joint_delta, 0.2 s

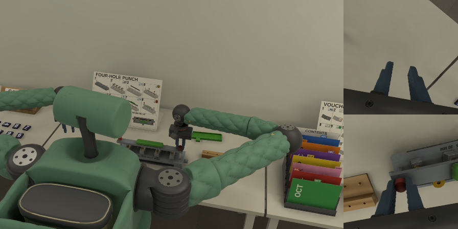R joints 89 48 -100 119 -98 80 -109, 663 -168 123, 2 0 -100, 0 100 0, 19. L joints 102 74 -110 125 87 -81 70, 602 398 172, 0 0 -100, -34 94 0, 28. Torso joints 669. Base. Camera -670 -395 1296, 79 16 -59, 21 -98 2

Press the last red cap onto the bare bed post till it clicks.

R500499500499500500499515 L500500500500500500500500 B500500500
